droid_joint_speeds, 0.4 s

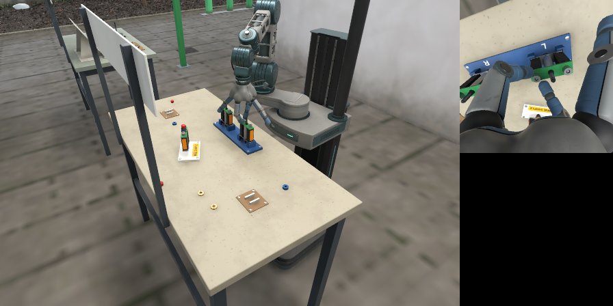R joints 69 -97 -11 131 0 59 5, 340 -37 125, 0 0 -100, 92 39 0, 20, tips 0 -19 157, 116 0 145, 0 19 157, -117 0 144. Torso joints 574. Base. Camera 1042 828 732, -48 -66 -58, -80 60 -2

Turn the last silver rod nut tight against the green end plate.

[-0.06, 0.07, -0.03, 0.03, -0.01, 0.00, -1.01, 0.87, 0.000, 0.000, 0.000, 0.008, 0.000, -0.008, 0.000, 0.000, 0.000, -0.007, 0.000, -0.006, 0.000, 0.000, 0.000, 0.000]
